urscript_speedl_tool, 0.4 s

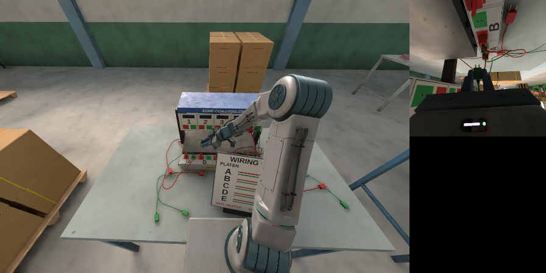R -8 583 532, -71 68 18, -17 8 -98, 19. Base. Camera 766, 0 70 71, 100 0 0

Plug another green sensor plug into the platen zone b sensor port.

speedl(in_tool([0.162, 0.016, 0.020, -0.31, 0.23, -0.11]), a=5)
rq_move(255)
set_base([0.000, 0.000, 0.000])
